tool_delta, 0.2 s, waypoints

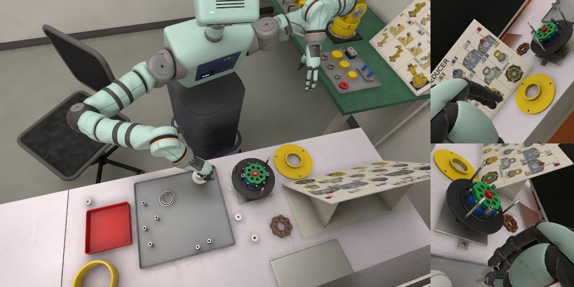R -31 700 288, 2 100 -1, 94 -2 -34, 3, tips 13 31 104, 20 48 106, 6 45 105. L 314 590 612, 0 100 0, -12 0 99, 81, tips 13 10 103, 18 -89 104, 3 -90 105. Base. Camera 832, 0 86 50, 100 -1 0

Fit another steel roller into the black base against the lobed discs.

R538636473497499466497t500513495i499493497m499494497 L499500500500500500500 B500500500
